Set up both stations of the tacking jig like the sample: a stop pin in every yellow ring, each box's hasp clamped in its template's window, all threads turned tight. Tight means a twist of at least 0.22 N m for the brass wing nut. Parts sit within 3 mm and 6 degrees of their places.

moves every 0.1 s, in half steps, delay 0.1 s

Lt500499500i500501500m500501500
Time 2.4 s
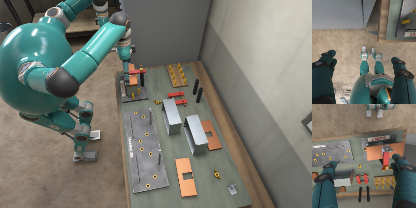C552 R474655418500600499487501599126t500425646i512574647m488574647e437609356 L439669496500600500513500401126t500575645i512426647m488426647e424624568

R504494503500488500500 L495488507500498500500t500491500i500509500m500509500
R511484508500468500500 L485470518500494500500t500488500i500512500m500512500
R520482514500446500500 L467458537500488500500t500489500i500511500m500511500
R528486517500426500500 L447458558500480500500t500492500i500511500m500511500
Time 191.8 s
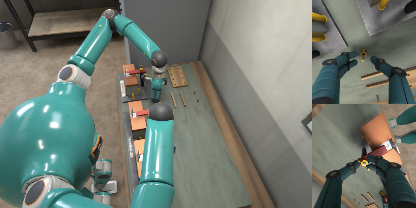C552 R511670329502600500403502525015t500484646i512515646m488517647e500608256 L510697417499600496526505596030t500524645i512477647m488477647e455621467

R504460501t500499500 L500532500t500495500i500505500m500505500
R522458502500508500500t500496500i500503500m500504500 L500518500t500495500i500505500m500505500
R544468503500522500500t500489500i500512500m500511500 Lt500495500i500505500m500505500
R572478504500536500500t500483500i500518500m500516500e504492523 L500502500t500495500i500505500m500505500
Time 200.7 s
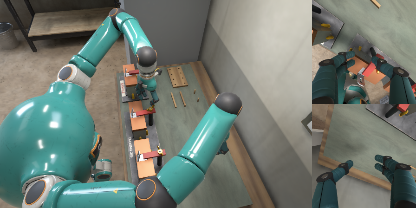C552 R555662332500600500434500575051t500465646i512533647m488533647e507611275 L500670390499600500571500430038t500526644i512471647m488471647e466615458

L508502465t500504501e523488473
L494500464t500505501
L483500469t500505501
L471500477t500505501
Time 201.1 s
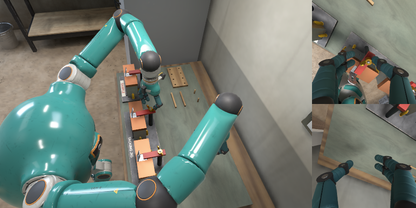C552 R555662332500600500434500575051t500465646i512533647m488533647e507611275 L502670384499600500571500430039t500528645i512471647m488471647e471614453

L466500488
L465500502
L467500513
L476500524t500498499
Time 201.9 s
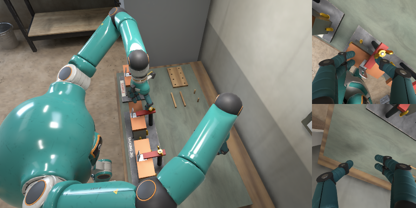C552 R555662332500600500434500575051t500465646i512533647m488533647e507611275 L492670387499600499571500429046t500534646i512471647m488471647e465614457

L535500518
L538502504t500498500
L536502490e519494481
L528500478t500502501
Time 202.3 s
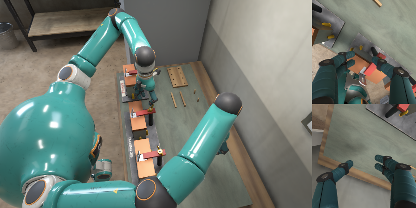C552 R555662332500600500434500575051t500465646i512533647m488533647e507611275 L498670391499600500571500430038t500527645i512471647m488471647e465616458

L518500469t500504501
L504500464t500505501
L492500464t500505501
L479500470t500505501
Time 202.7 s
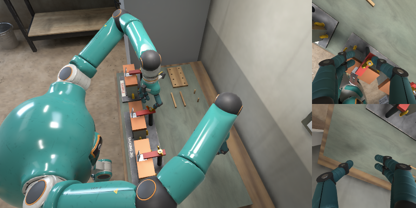C552 R555662332500600500434500575051t500465646i512533647m488533647e507611275 L502671384500600500571500430039t500527645i512471647m488471647e471614452

L469500480t500504501
L465500494t500503500
L464500506t500501500
L471500517t500499500
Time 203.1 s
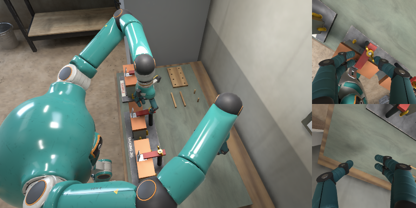C552 R555662332500600500434500575051t500465646i512533647m488533647e507611275 L496671381500600500571500430045t500534646i512471647m488471647e470613453

L479502527t500497500
L490502535t500496499
L504500537t500495499
L517500533t500494499
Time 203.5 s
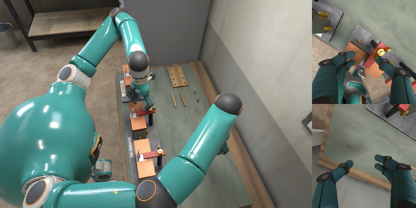C552 R555662332500600500434500575051t500465646i512533647m488533647e507611275 L492671386500600500571500430047t500535646i512471647m488471647e466614457

L530500525t500495499
L536500512t500496499
L538502501e512496490
L533502485
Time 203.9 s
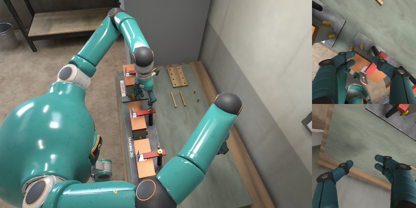C552 R555662332500600500434500575051t500465646i512533647m488533647e507611275 L498671391499600500571500429038t500526644i512471647m488471647e466615458

L526500476t500503501
L514500468t500504501
L502500464t500505502
L488500465t500506502
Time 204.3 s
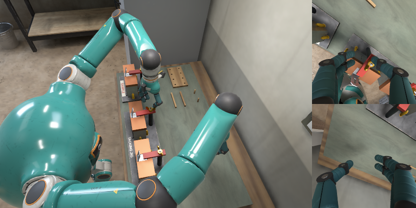C552 R555662332500600500434500575051t500465646i512533647m488533647e507611275 L502671387499600500571500430038t500526644i512471647m488471647e470615454

L476500472
L466500484t500504500
L462500498
L466500510500500500500
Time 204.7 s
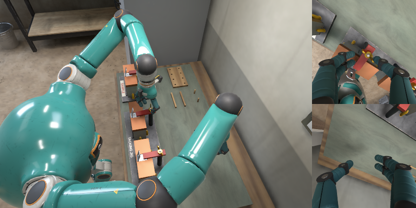C552 R555662332500600500434500575051t500465646i512533647m488533647e507611275 L498671381500600500571500430044t500532646i512471647m488471647e472613451

L472502522
L483502530t500497500
L494500535t500495499
L508500536t500494499
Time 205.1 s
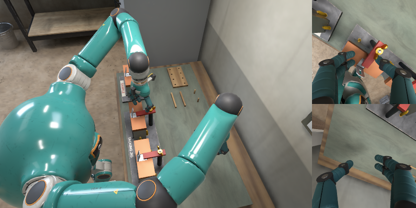C552 R555662332500600500434500575051t500465646i512533647m488533647e507611275 L492671385500600500571500430047t500535646i512471647m488471647e466614457

L521500532t500493499
L533500522
L539500511t500497500e505498495
L537502496
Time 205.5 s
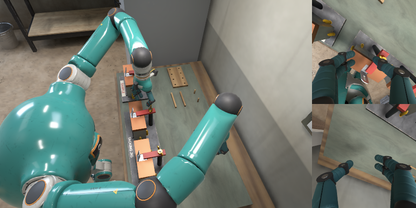C552 R555662332500600500434500575051t500465646i512533647m488533647e507611275 L496671391500600500571500430040t500528645i512471647m488471647e464616459

L531500483
L521500471t500503501
L508502465t500504501
L490502466t500505501
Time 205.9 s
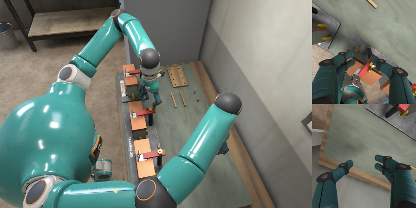C552 R555662332500600500434500575051t500465646i512533647m488533647e507612275 L502671388499600500571500430037t500525645i512471647m488471647e469615455

L479500470t500497501i500504500m500504500
L483500479i500512500m500512500
L494502487t500499500m500512500
L501502494t500497498i500500499m500500499
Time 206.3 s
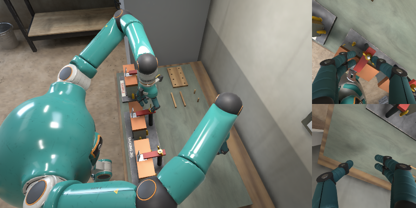C552 R555662332500600500434500575051t500465646i512533647m488533647e507612275 L500671382500600500571500430030t500525646i512478647m488478647e472614451

L503502496t500492497i500499499m500499499
L505502493t500486495i500503497m500502497
L508502491t500487496i500506498m500505498
L505500495t500487496i500508498m500508498
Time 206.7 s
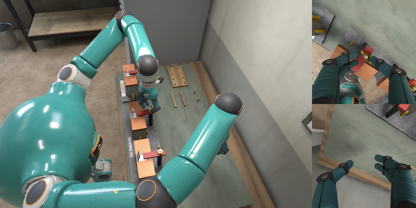C552 R555662332500600500434500575051t500465646i512533647m488533647e507612275 L501671380500600500571500430024t500520644i512480645m488479645e473614450

Lt500490497i500506499m500507499
Lt500491497i500506499m500506499
Lt500491497i500506499m500505499
L500500502500502500500t500489496i500508498m500505499
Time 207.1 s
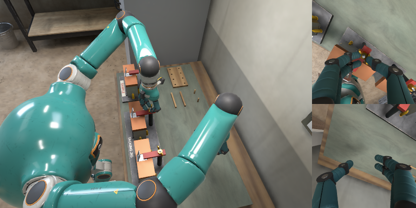C552 R555662332500600500434500575051t500465646i512533647m488533647e507612275 L502672379500600500571500430009t500513642i512486644m488488643e474614450

L497500504500516500500t500488495i500508498m500505499
L497500506500532500500t500489496i500508498
L495500505500548500500t500494499i500505499m500500501
L495500505500560500500t500498500i500502500m500497502e499506506
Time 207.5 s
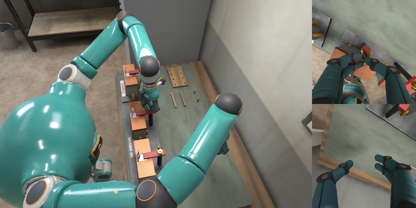C552 R555662332500600500434500575051t500465646i512533647m488533647e507612275 L502672380500600500563500422000t500508642i512489644m488493642e474615450

L495500505500564500500t500501501i500501500m500495502
L497502506500566500500t500502501i500500501m500495502
L497502506500568500500t500501501i500499500m500495502
L497502506500568500500t500501501
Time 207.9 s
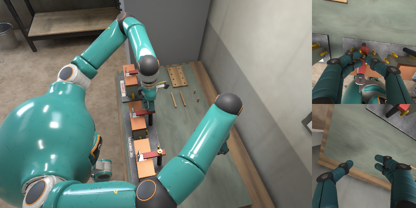C552 R555662332500600500434500575051t500465646i512533647m488533647e507611275 L501671380500600500516500401008t500512644i512486646m488488645e475617451

L497504506500568500500m500497501e502510502
L499504506502566500500t500501500i500501500
L499502506502566500500
L501504506500568500500i500501500
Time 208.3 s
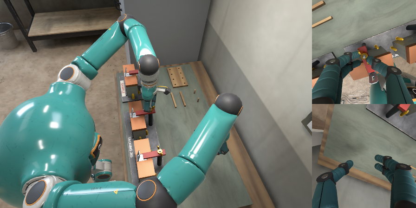C552 R555662332500600500434500575051t500465646i512533647m488533647e507612275 L501671381500600500474500404013t500515645i512483646m488485646e475619452

L501504506500568500500m500499501e499506504
L501504506500564500500t500498500
L499504504502550500500
L499504504502534500500
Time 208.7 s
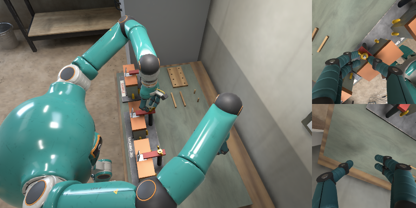C552 R555662332500600500434500575051t500465646i512533647m488533647e507611275 L502671381500600499429500429018t500517646i512482647m488484647e476621452

L499504504500526500500i500503499
L500500502500490500500
hold
hold
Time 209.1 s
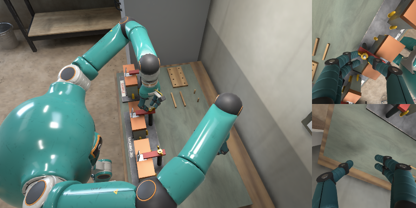C552 R555662332500600500434500575051t500465646i512533647m488533647e507612275 L502671381500600500427500432017t500517646i512481647m488484647e476621452

hold
hold
L498500502500478500500t500499500i500501500
L498496500500458500500t500500499i500501500
L498478500500470500500t500502500i500498500m500498500
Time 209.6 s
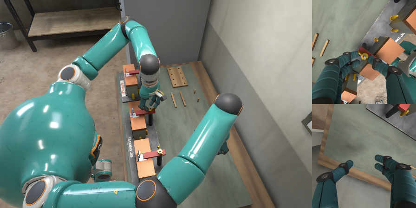C552 R555662332500600500434500575051t500465646i512533647m488533647e507611275 L502671381500600500432500427017t500517646i512482647m488484647e476621452

L504458503500488500500t500501500i500499500m500499500
L519444507500494500500t500505500i500495500m500496500e493474491
L536436512500490500500t500512500i500488500m500488500
L556434518500486500500t500519500i500481500m500481500
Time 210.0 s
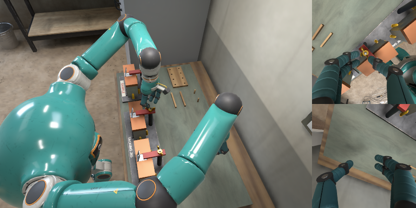C552 R555662332500600500434500575051t500465646i512533647m488533647e507612275 L503663382500600500444500417021t500519646i512480647m488482647e475617451

L571434522500482500500t500522500i500479500m500478500
L573442523500480500500i500486500
L567454522500482500500e509476473
L552472515500486500500e502472476
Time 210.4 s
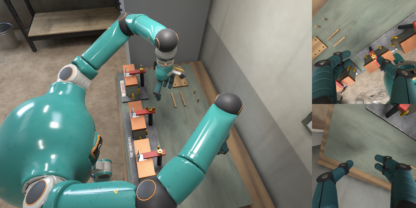C552 R555662332500600500434500575051t500465646i512533647m488533647e507612275 L517649387500600500455499410065t500542646i512459647m488461647e477614446

L535488510500490498500t500501500e501482484
L517498505
hold
hold
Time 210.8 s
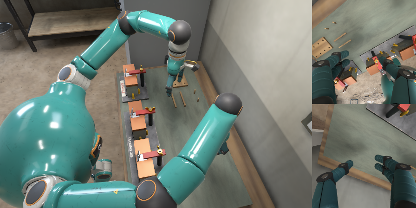C552 R555662332500600500434500575051t500465646i512533647m488533647e507612275 L526645389500600500462500407070t500544646i512457647m488458647e478610443

L500500500
hold
hold
hold
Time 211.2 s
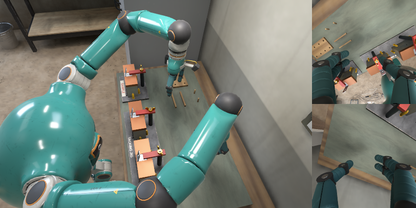C552 R555662332500600500434500575051t500465646i512533647m488533647e507612275 L526645389500600500462500407070t500544646i512457647m488458647e478610443

hold
hold
hold
hold
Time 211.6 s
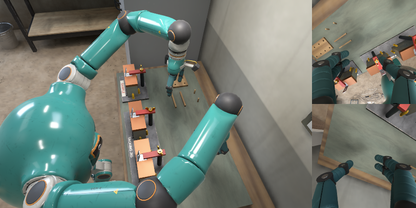C552 R555662332500600500434500575051t500465646i512533647m488533647e507612275 L526645389500600500462500407070t500544646i512457647m488458647e478610443

hold
hold
hold
hold
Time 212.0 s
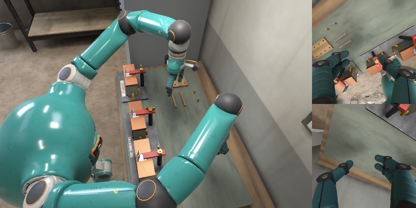C552 R555662332500600500434500575051t500465646i512533647m488533647e507612275 L526645389500600500462500407070t500544646i512457647m488458647e478610443

done
